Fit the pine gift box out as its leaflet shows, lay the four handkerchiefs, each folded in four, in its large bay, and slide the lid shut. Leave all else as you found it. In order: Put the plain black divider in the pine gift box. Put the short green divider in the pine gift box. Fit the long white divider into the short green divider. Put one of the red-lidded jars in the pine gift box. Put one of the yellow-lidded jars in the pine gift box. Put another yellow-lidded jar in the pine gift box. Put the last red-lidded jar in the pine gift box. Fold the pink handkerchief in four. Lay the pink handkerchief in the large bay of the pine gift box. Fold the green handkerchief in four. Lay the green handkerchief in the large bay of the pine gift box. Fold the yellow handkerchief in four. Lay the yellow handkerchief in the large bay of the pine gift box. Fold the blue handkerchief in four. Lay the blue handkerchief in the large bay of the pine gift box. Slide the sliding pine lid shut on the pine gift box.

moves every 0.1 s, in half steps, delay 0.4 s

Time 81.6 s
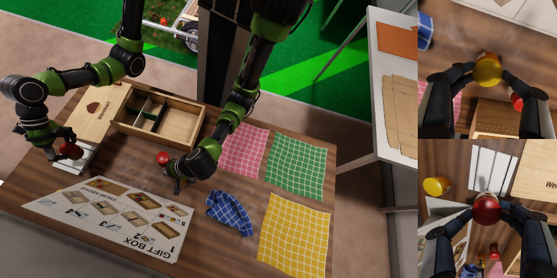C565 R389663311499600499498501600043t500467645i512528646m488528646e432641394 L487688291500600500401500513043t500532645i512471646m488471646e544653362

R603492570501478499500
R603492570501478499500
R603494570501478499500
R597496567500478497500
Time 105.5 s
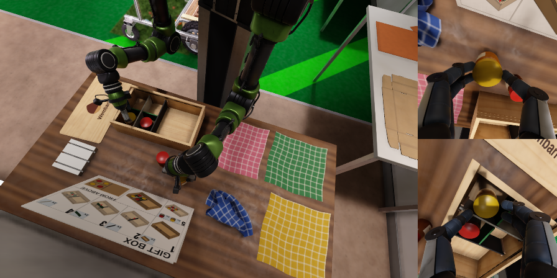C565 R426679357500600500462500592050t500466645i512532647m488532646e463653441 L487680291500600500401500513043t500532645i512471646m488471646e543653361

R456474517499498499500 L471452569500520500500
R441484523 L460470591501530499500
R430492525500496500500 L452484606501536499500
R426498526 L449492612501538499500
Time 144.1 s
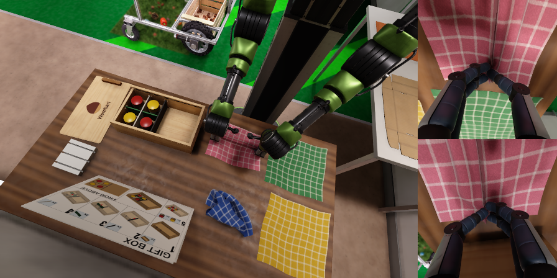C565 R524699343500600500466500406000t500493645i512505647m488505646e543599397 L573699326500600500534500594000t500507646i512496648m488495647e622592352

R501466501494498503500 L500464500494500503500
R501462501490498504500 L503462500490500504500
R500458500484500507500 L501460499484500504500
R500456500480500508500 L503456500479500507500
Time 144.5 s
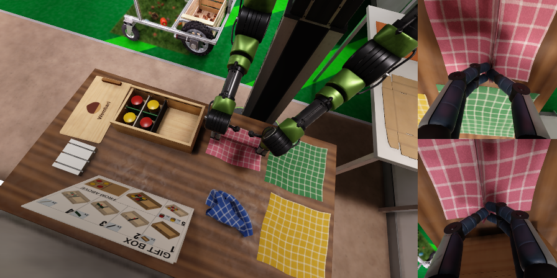C565 R524695343499600498466497406000t500493645i512505647m488505646e545600400 L573694326499600498534503594000t500507646i512496648m488495647e626594356

R501454499477500508500 L501454499477500508500
R501454499477500508500 L501454499477500508500
R500454497477500508500 L500454497477500508500
R499456496477500508500 L500456497477500508500
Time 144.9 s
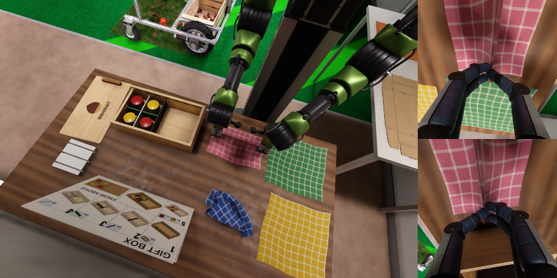C565 R524688343496600491467491406000t500493645i512505647m488505646e547601406 L572688325497600491534509594000t500507646i512496648m488495647e631597360

R497456494477500508500 L499456496477500508500
R499456493479500507500 L499456493480500508500
R497456491481500507500 L499456490481500507500m500513494
R499458490483500508500 L497456489481500507500
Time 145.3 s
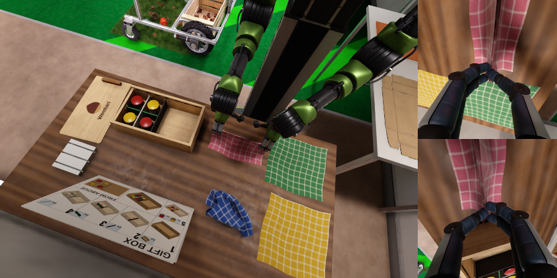C565 R524681342492597479467477408000t500493645i512505647m488505646e550601415 L572681324492597478533523592000t500507646i512496648m488495647e638599367

R497458489484500507500 L497458489483500505500
R497462489484500507500 L497462489486500505500
R496466490487500504500 L496466490487500504500
R499474493490500504500 L499476493490500504500
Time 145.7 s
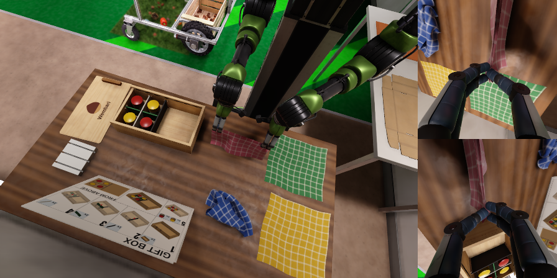C565 R523674340488594467468465412000t500493645i512505647m488505646e553601422 L572673323488594467532535588000t500507646i512496648m488495647e644601371

R499482496493500501500 L499482496491500503500
R501490499496500501500
R500494500
hold
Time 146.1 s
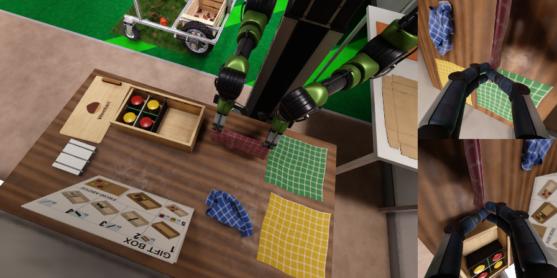C565 R522668338485590460470457415000t500493645i512505647m488505646e554601426 L571667320486590460531543585000t500507646i512496648m488495647e646601373

hold
hold
hold
hold
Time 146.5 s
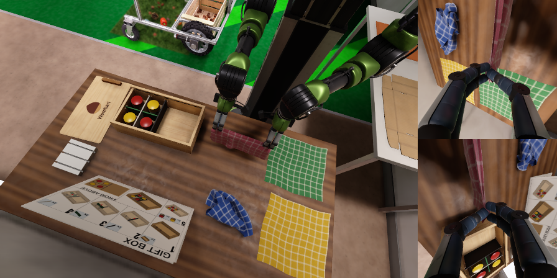C565 R522666337485589458470455416000t500493645i512505647m488505646e554601427 L571665320485589457530545584000t500507646i512496648m488495647e647601374

R501500501
hold
hold
hold
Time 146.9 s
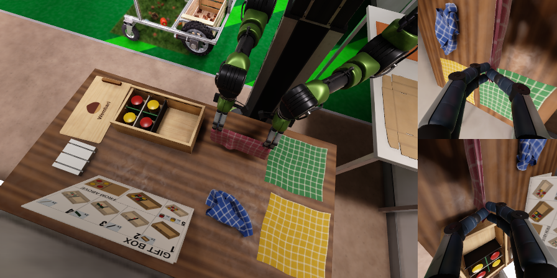C565 R522666337484589458470455416000t500493645i512505647m488505646e554601427 L570666320485589457530545584000t500507646i512496648m488495647e647601374

R497500497 L500500497
R496500490 L497500491
R492502480 L493502479
R488502467 L490504466
R486506456 L486506453
R482506446 L483508447
R480506444 L482508443
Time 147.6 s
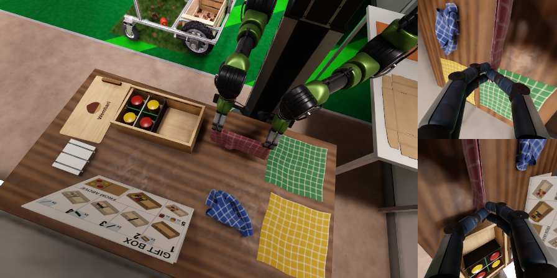C565 R521666336484589458470455416000t500493645i512505647m488505646e554601426 L570666319485589457530545584000t500507646i512496648m488495647e647601373

R480506444 L482508443
R483510450 L483512450
R485514459 L488516459
R491520476 L494522476
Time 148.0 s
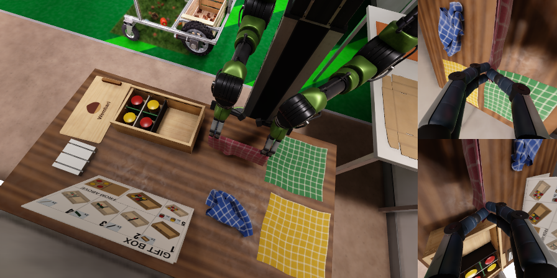C565 R519667329484589458470455416000t500493645i512505647m488505646e552601420 L567667311485589457530545584000t500507646i512496648m488495647e642600370

R497524491 L499524493
R503526509 L504526507501500501500
R507526519500500500500 L508526517503500500500
R511526526501500499500 L512528524
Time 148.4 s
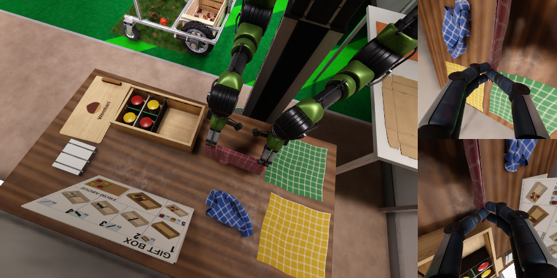C565 R515669320485589458470455416000t500493645i512505647m488505646e549601411 L564669303485589457530545584000t500507646i512496648m488495647e636599364

R511526529504500499500 L512526527504500499500
R512526530504500499500 L512526530
R511526529504500499500 L512526530504500499500
R512526530 L512526530504500499500
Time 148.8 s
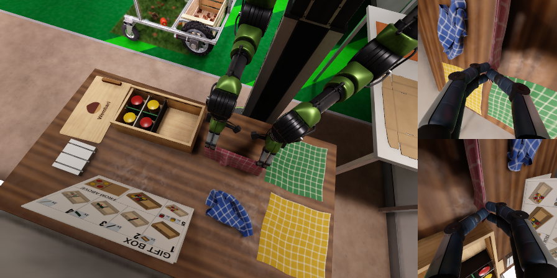C565 R516674321485589458470455416000t500493645i512505647m488505646e548601410 L565674304485590458530544584000t500507646i512496648m488495647e635598363

R511526531504500499500 L513526531
R512526533 L513526531504500499500
R511524531504500499500 L513526531
R512524530 L512524530
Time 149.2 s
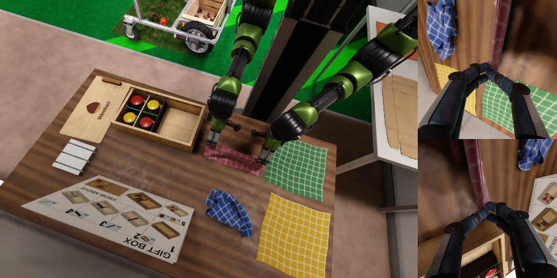C565 R517678326485590460469457415000t500493645i512505647m488505646e549601412 L566678308486591460531542585000t500507646i512496648m488495647e636599365

R512524530 L512524530503500500500
R511526531503500500500 L512526530504500499500
R511526531504500499500 L512526530
R511526531 L513526531
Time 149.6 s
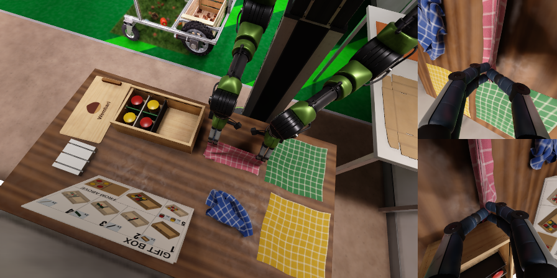C565 R519683331486591462469459414000t500493645i512505647m488505646e550601415 L568683313486591462531540586000t500507646i512496648m488495647e638599366

R512524533 L513524531504500499500
R513522531504500499500 L513522531
R512520530 L512520530504500499500
R511518529504500499500 L512518530504500499500
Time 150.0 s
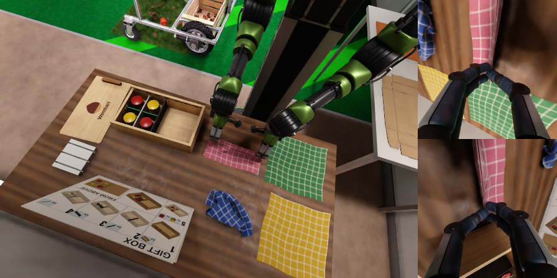C565 R521687336487592464469461413000t500493645i512505647m488505646e551601417 L570687318487592464531539587000t500507646i512496648m488495647e639600368

R509518530504500499500 L511518529504500499500
R511516531504500499500 L512518530504500499500
R512516530504500499500 L512516530504500499500
R512516530504500499500 L512516530504500499500
